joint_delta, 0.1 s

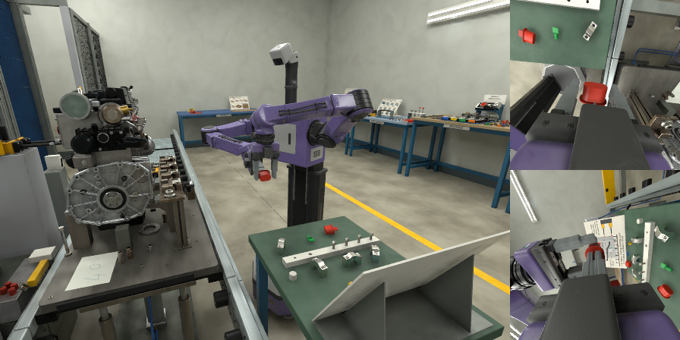R joints 85 16 85 106 -5 36 -16, 485 213 271, 50 85 -16, -8 -14 -99, 3. L joints 139 46 47 101 92 98 -110, 499 244 271, 0 -1 -100, 87 -50 0, 57. Torso joints 666. Base. Camera 1169 886 587, -66 -69 -30, -72 70 -2

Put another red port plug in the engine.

R500500500501499500500497 L524486502476506541474500 B500500500
